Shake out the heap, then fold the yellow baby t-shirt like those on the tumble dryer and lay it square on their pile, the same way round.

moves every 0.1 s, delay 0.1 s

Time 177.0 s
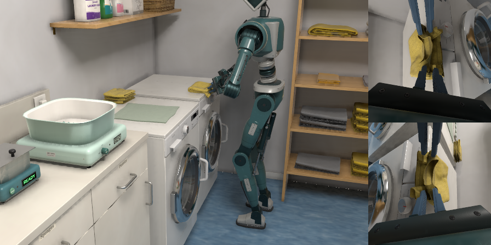C519 R548666937417549472453413488022e633605999 L543667912445548569532588465022e566637798

R509498503 L506499493500500500506
R511498504 L508498491
R513498504 L509497489500500500507
R513496504 L509498489e501496490
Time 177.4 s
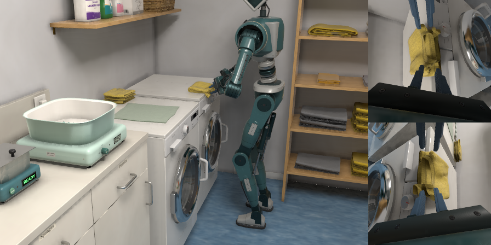C519 R552666938417549472453413488022e636603999 L546666909445548569532588465033e567636796

R511494504 L507497490500500500504
R508494503 L505497493
R506495502 L504497496
L502499498
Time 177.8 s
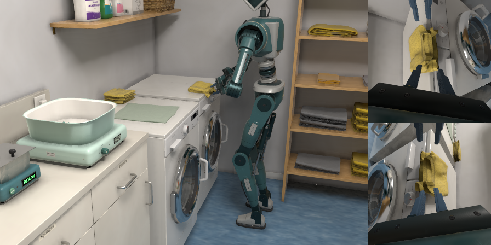C519 R556664939417549472453413488022e640600999 L548665905445548569532588465039e568635792

R501499500
hold
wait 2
R499498501498503499500 L500501500501500500503
R498495501496507497503 L500502501501501501507
